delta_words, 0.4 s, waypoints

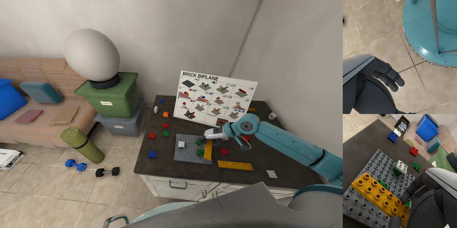R 192 540 290, 1 100 0, -95 1 30, 16, tips 17 25 107, 17 67 108, 6 45 63. L -245 943 -251, 11 72 -68, 21 -69 -70, 52, tips 15 -13 124, 21 -80 125, 4 -80 125. Base. Head -14 47. Camera 1500, 0 73 68, 100 0 0

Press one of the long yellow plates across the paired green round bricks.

R left 43 down 16 away 2 ccw 11 close 15t500510496i502489495m500500500 Lt499500500i500500500m500500500 B500500500
